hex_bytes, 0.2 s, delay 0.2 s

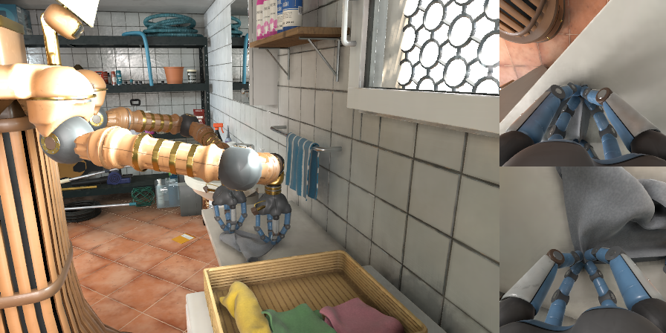R 78 590 1212, 0 100 0, -12 0 99, 8, tips 0 -12 179, 17 1 177, 1 16 177, -14 2 179. L -86 590 1317, 0 100 0, -28 0 96, 6, tips 0 5 179, 11 -3 179, 0 -21 178, -19 -1 178. Base. Camera 611, 0 25 97, 100 1 0

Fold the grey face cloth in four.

80080B7C28027F6820FFF8008008008008008008008008008008008007F58007C180080A81CFFF800800800800800800800800800800800800800800800
